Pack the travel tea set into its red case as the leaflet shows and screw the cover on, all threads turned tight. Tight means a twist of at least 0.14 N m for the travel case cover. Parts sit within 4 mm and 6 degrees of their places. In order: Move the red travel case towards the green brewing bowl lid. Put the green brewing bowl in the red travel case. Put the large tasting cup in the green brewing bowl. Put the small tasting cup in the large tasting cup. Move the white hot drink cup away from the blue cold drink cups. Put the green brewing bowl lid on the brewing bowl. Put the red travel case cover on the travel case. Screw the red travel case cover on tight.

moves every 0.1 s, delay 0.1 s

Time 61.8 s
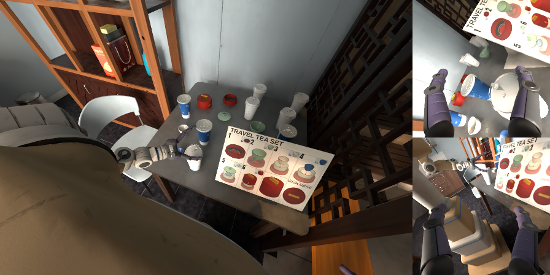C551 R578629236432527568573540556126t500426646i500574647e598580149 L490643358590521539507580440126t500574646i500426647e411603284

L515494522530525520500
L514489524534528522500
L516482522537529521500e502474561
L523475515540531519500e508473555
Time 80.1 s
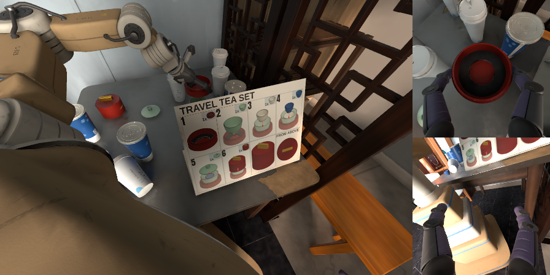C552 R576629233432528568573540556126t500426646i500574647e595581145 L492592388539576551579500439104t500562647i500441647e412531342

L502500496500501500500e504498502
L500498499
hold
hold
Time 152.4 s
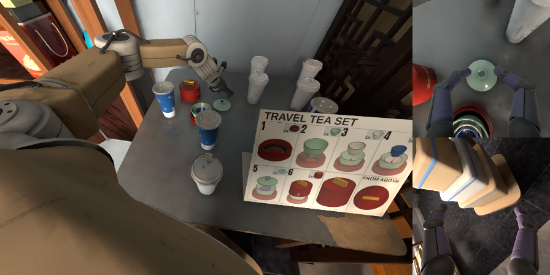C552 R577643217436575515574556537126t500426646i500574647e611572158 L519613408535579551582500443047t500533645i500469646e446545349

hold
L500509499i500501500
L500520499t500495499i500508499
L499523499t500499500i500501500
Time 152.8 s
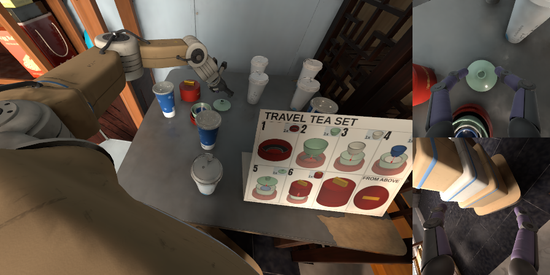C552 R577643217436575515574556537126t500426646i500574647e611572158 L519616408535579551582500443049t500534646i500468646e447547349

L499519500t500493499i500510498
L499515499t500500501i500498501
L499512499
L499507499i500495501
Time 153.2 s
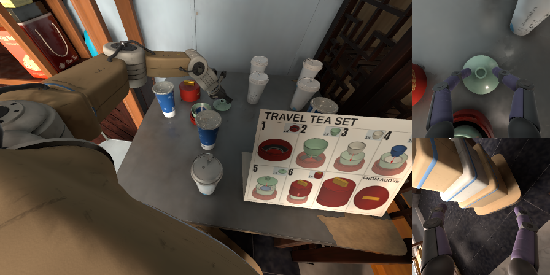C552 R577643217436575515574556537126t500426646i500574647e611572158 L519624408535579551582500443040t500529646i500473646e448551348

hold
hold
hold
Lt500494500i500505500
hold
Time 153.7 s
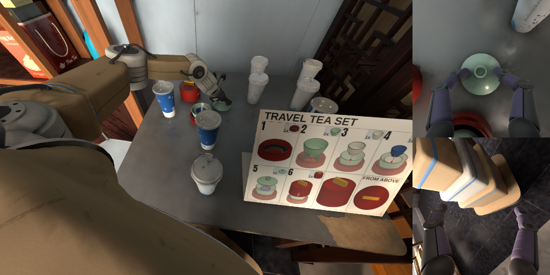C552 R577643217436575515574556537126t500426646i500574647e611572158 L519625408535579551582500443043t500530647i500470647e448551348

Lt500494500i500505500
Lt500494500i500505500
Lt500494500i500505500
Lt500494500i500505500
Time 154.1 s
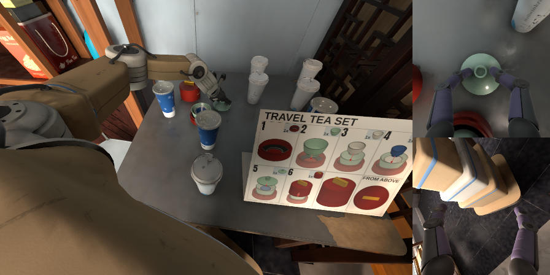C552 R577643217436575515574556537126t500426646i500574647e611572158 L519625408535579551582500443028t500521647i500476647e448551348

Lt500494500i500505500
Lt500494500i500505500
Lt500496500i500505500
Lt500500499i500502500
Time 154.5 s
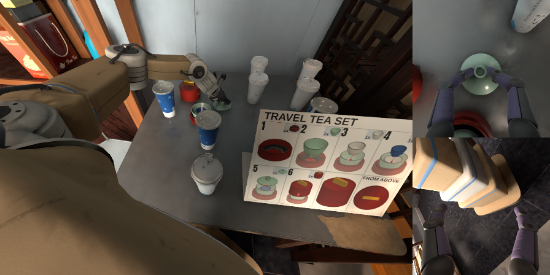C552 R577643217436575515574556537126t500426646i500574647e611572158 L519625408535579551582500443020t500517647i500480647e448551348

Lt500494497i500508497
Lt500488495i500515494
L499497499t500484494i500520492
L499487499t500487495i500516494
L499474498500501500500t500492497i500510497
L498462492t500494498i500508498
